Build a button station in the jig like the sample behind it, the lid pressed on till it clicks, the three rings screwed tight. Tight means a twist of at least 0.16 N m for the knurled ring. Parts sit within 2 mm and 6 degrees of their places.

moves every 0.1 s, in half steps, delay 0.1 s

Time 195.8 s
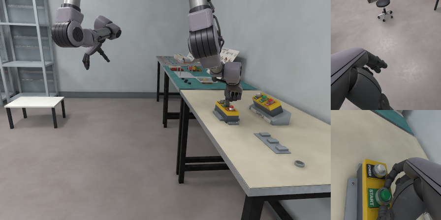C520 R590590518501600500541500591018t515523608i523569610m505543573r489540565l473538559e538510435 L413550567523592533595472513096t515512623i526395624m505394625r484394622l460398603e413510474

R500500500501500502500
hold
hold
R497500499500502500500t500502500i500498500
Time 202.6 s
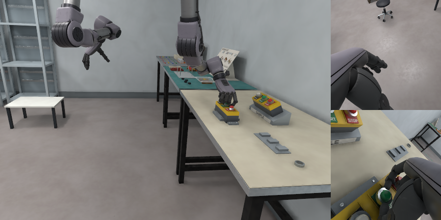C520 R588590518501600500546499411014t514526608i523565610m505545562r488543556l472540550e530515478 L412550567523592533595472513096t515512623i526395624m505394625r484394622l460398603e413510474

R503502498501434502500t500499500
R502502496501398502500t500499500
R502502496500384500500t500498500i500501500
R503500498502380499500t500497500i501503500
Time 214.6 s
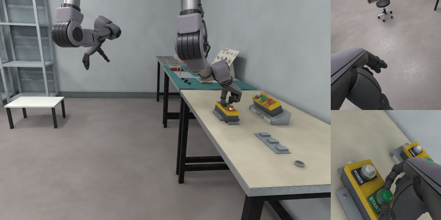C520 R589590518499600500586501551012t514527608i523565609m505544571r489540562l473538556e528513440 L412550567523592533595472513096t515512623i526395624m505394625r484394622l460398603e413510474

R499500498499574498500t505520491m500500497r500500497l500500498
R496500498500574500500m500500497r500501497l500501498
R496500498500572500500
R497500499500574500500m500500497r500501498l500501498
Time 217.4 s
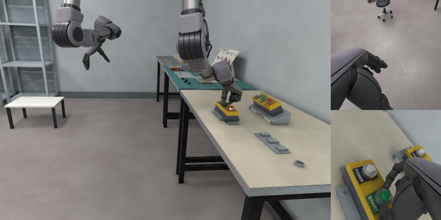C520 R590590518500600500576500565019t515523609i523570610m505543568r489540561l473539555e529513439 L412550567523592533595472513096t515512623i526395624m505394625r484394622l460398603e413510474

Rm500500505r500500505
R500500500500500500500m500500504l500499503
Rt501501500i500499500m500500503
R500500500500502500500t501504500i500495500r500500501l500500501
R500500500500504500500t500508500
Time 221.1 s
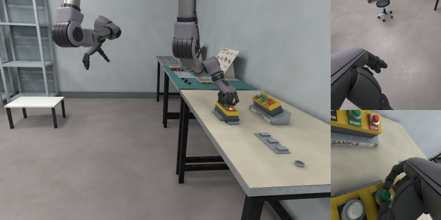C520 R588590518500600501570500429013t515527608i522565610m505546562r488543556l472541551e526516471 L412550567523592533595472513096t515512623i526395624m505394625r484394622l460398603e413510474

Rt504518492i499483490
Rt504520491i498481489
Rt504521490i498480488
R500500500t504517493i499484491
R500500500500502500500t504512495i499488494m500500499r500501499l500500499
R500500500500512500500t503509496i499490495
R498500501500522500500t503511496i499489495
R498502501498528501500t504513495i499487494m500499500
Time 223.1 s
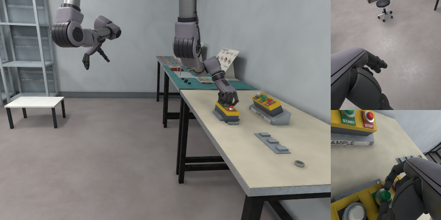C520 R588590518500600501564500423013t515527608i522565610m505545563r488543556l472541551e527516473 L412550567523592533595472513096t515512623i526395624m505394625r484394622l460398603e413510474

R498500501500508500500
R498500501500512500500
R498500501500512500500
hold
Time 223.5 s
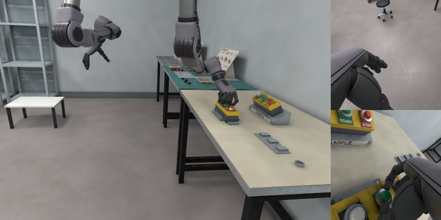C520 R588590518500600501559500420013t514527608i522565610m505545563r488543556l472541551e528516475 L412550567523592533595472513096t515512623i526395624m505394625r484394622l460398603e413510474

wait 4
Rt504511496i499489495
Rt499500500i500499500
Rt500499500i500501500
hold
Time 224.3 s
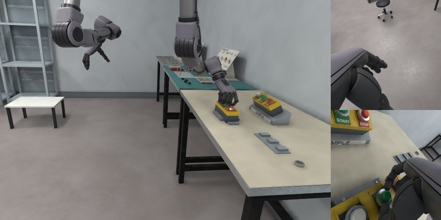C520 R588590518500600501558500419013t513527608i522565610m505545563r488543556l472541551e528516475 L412550567523592533595472513096t515512623i526395624m505394625r484394622l460398603e413510474

Rt501499500i500501500
Rt501498500i500501500
Rt500494501i500504500
Rt500495500i500505500
Rt500498500i500503500
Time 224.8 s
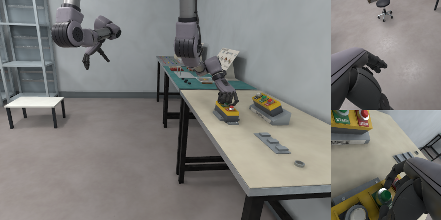C520 R587590518500600501558500418020t513522609i523569610m505545563r488543556l472541551e528516475 L412550567523592533595472513096t515512623i526395624m505394625r484394622l460398603e413510474

Rt501501500m500499504r500499504l500498503
Rt502502500m500498507r500499505l501497505
Rm500498507r500499505l501498506
R499492498m500499507r500499505l500499505
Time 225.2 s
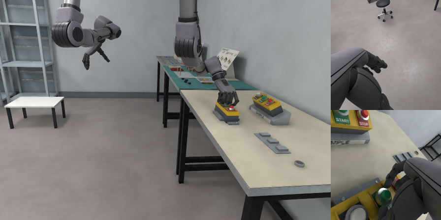C520 R587590518500600501558500418020t515522609i523571610m505543569r488542560l473538556e528516475 L412550567523592533595472513096t515512623i526395624m505394625r484394622l460398603e413510474

R501478497i500500499m500500505r500499505
R504466483501500494500r500499504l500500502
R511462458506500484500
R516470428511498476500
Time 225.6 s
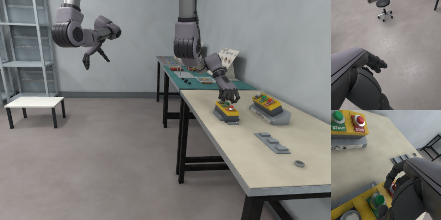C520 R589584514505600503558499418019t515523609i523571609m505543574r489540565l473538559e526516468 L412550567523592533595472513096t515512623i526395624m505394625r484394622l460398603e413510474

R521486406511498469500
R525498397509498469500
R526502391504496469500
R529502392498496475500
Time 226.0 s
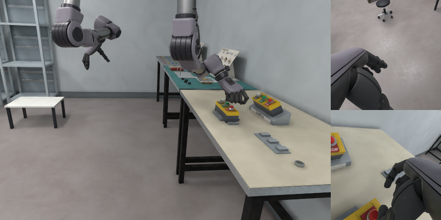C520 R595582493527596509558491419019t515523609i523571609m505543574r489540566l473538559e523515445 L412550567523592533595472513096t515512623i526395624m505394625r484394622l460398603e413510474

R529500392493498481500
R530500394489498486500
R531502395486498492500
R531504395483498496500
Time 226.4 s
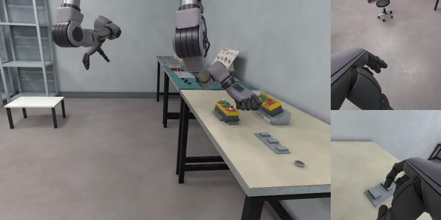C520 R601582470537593503559480422019t515523609i523571609m505543574r489540566l473538559e527509428 L412550567523592533595472513096t515512623i526395624m505394625r484394622l460398603e413510474

R531508393483498496500
R531514393483498499500
R531516393485498502500
R532518397487498506500
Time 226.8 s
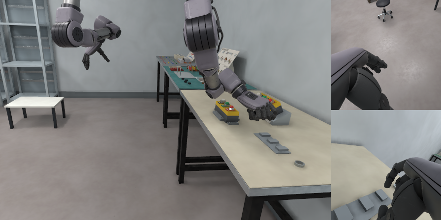C520 R608585447537593493560470426019t515523609i523571609m505543574r489540566l473538559e534502417 L412550567523592533595472513096t515512623i526395624m505394625r484394622l460398603e413510474

R531524395488498510500
R532530397489498512500
R533532399493498511500
R528530409496500512500
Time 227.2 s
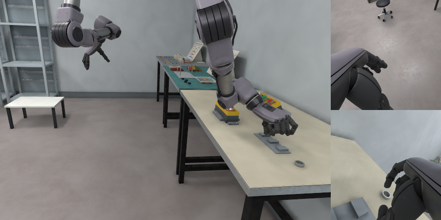C520 R614590427531594487563469429019t515523609i523571609m505543574r489540566l473538559e539498412 L412550567523592533595472513096t515512623i526395624m505394625r484394622l460398603e413510474

R523528421499500510500
R516524440500498507500
R510516460
R506508480499500503500
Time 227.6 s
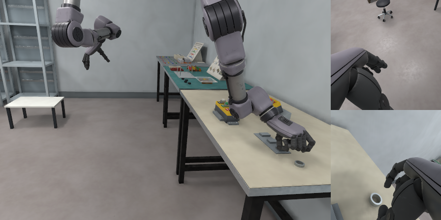C520 R619596411525596486566473430019t515523609i523571609m505543574r489540566l473538559e544495410 L412550567523592533595472513096t515512623i526395624m505394625r484394622l460398603e413510474

hold
hold
hold
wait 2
R503506498503500505500t500497500i500503500
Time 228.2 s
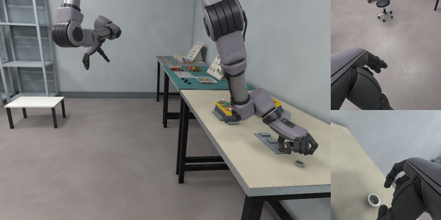C520 R619596410524596486566473430019t515523609i523571609m505543574r489540566l473538559e545495410 L412550567523592533595472513096t515512623i526395624m505394625r484394622l460398603e413510474

R507512496509500514500
R513518494513500520500t500497500
R515520493513498525500
R516524495513498525500
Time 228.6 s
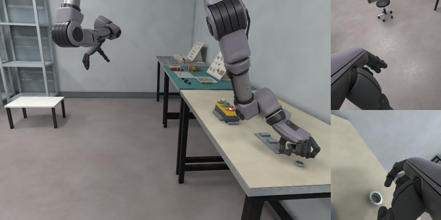C520 R620599409516598491568483428023t515520608i523573609m505543574r489540566l473538559e548494410 L412550567523592533595472513096t515512623i526395624m505394625r484394622l460398603e413510474

R514526496514500522500
R508526497509500514500
R502522499
hold
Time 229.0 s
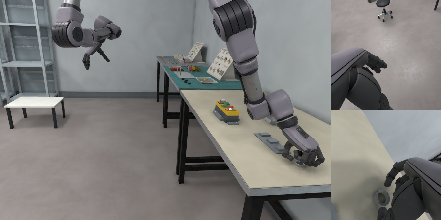C520 R623605409501600500570500428024t515520609i523574609m505543574r489540566l473538559e552495414 L412550567523592533595472513096t515512623i526395624m505394625r484394622l460398603e413510474

R498504501500500500500
hold
R500500500
Rt500503500i500499500
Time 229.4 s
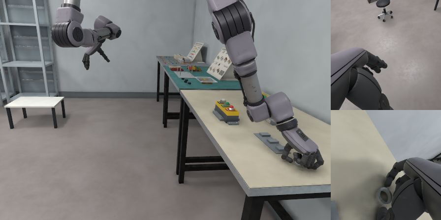C520 R622606409500600500570500428024t515520608i523574609m505543574r489540566l473538559e552496416 L412550567523592533595472513096t515512623i526395624m505394625r484394622l460398603e413510474

Rt500506500i499495500
Rt500509500i499492500
Rt500510500i499490500
Ri499490500
Rt501495499i500499499
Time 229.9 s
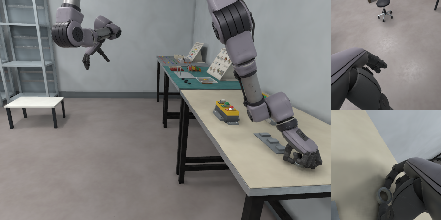C520 R622606409500600500570500428013t515527609i523567610m505543574r489540566l473538559e552496416 L412550567523592533595472513096t515512623i526395624m505394625r484394622l460398603e413510474

Rt501498498i500498497m500500499r500500499l500500499
Rt502502497i500496496m500500497r500500497l500500497
R500492500t501505498i500497498
R501482502t501507499i500495500m500500497r500500497
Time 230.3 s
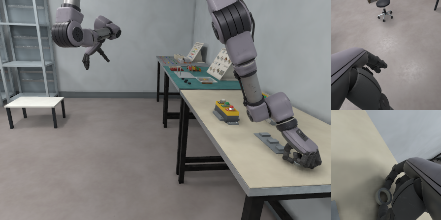C520 R622606409500600500570500428015t515524608i523565608m505543573r489540565l473538558e552496416 L412550567523592533595472513096t515512623i526395624m505394625r484394622l460398603e413510474

R499468506500498500500m500500497r500500497l500500498
R495456518500492500500i499494499m500500497l500500498
R489448538500480500500t500506498i499493497m500500497r500500497l500500498
R479448561500468500500t500507498m500500497r500501497l500501498
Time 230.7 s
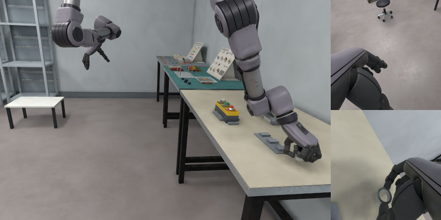C520 R622600411501600500571500430013t516526608i523565610m505543569r489540561l473538555e553490409 L412550567523592533595472513096t515512623i526395624m505394625r484394622l460398603e413510474

R475450577501456502500m500500497l500501498
R472450586501446502500
R473454588500440500500m500501497r500501498l500501498
R471460592500436500500
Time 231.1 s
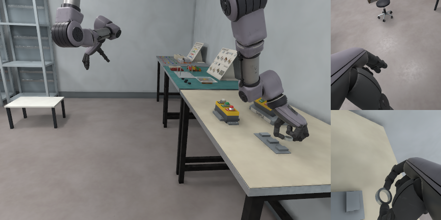C520 R617589426500600500589500455013t514526608i523565609m505544565r488541558l473539553e553481400 L412550567523592533595472513096t515512623i526395624m505394625r484394622l460398603e413510474

R471472589501436502500
R473480588501434502500
R472486591503432501500
R472492591502434499500
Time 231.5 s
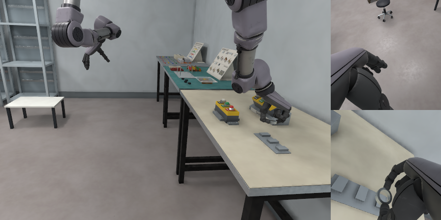C520 R610581447500600499600500506013t514526608i523565609m505544563r488542556l472540551e553477397 L412550567523592533595472513096t515512623i526395624m505394625r484394622l460398603e413510474

R472498591500434500500
R471502592501432502500
R470504595501432502500
R470506595501436502500
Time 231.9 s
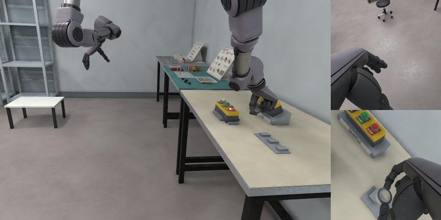C520 R604581464500600499588500547013t514526608i523565609m505545563r488542556l472540551e552480399 L412550567523592533595472513096t515512623i526395624m505394625r484394622l460398603e413510474

R472506594501442502500
R472506591502446499500
R472508591502450499500
R471510589500456500500
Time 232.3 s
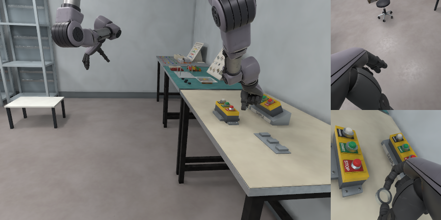C520 R598582484500600500560500580013t514526608i523565609m505545563r488542556l472540551e549490406 L412550567523592533595472513096t515512623i526395624m505394625r484394622l460398603e413510474

R475508580500468500500
R479508563498480501500
R484506546498490501500
R489504531500496500500
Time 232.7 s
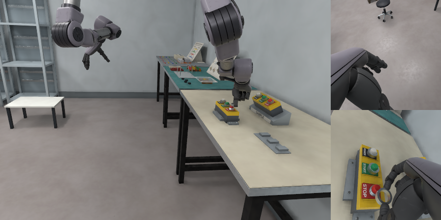C520 R592584501500600500539500592013t514526608i523565609m505545563r488542556l472540551e546499416 L412550567522592533595472513096t515512623i526395624m505394625r484394622l460398603e413510474

R495502515
R499500506
hold
hold
